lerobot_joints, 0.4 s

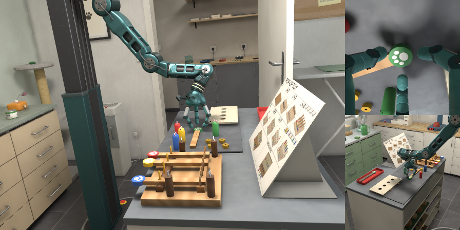R joints 9 29 55 -28 -113 -48, 468 -111 46, 0 0 -100, 82 57 0, 52, tips 0 -35 152, 30 17 152, -29 17 152. Torso joints 807. Base. Camera 540 -1375 466, -14 95 -28, 99 12 -10
{"j1.pos": 9.2, "j2.pos": 28.9, "j3.pos": 55.1, "j4.pos": -28.5, "j5.pos": -112.6, "j6.pos": -48.1, "grip.pos": 35, "thumb_x.pos": 0.0, "thumb_y.pos": -34.7, "thumb_z.pos": 152.0, "index_x.pos": 29.6, "index_y.pos": 17.1, "index_z.pos": 152.0, "middle_x.pos": -29.4, "middle_y.pos": 17.0, "middle_z.pos": 152.4, "t1.pos": 806.9, "forward.pos": 0.0, "left.pos": 0.0, "turn_left.pos": 0.0}

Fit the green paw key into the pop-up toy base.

{"j1.pos": 9.3, "j2.pos": 30.9, "j3.pos": 46.4, "j4.pos": -28.0, "j5.pos": -106.4, "j6.pos": -45.1, "grip.pos": 35, "thumb_x.pos": 0.0, "thumb_y.pos": -34.0, "thumb_z.pos": 152.1, "index_x.pos": 29.4, "index_y.pos": 17.6, "index_z.pos": 151.9, "middle_x.pos": -28.4, "middle_y.pos": 16.8, "middle_z.pos": 152.5, "t1.pos": 806.9, "forward.pos": 0.1, "left.pos": 0.0, "turn_left.pos": 0.0}
